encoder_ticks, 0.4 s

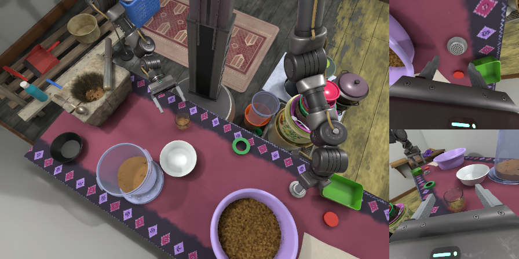R joints 5 23 -81 75 29 16 -152, 338 -9 821, 62 76 -21, 77 -64 -5, 96. L joints 11 19 29 65 -17 -67 33, 461 598 811, 19 21 -96, -74 67 0, 68. Torso joints 932. Base. Camera 684 230 1614, -33 -13 -94, -36 93 0
2110,2306,1124,2905,2378,2227,319,96,2171,2267,2383,2788,1852,1280,2426,68,932,0,0,2048

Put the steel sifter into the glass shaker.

2099,2233,1130,2731,2391,2328,321,96,2196,2283,2372,2716,1884,1306,2433,68,932,0,0,2048
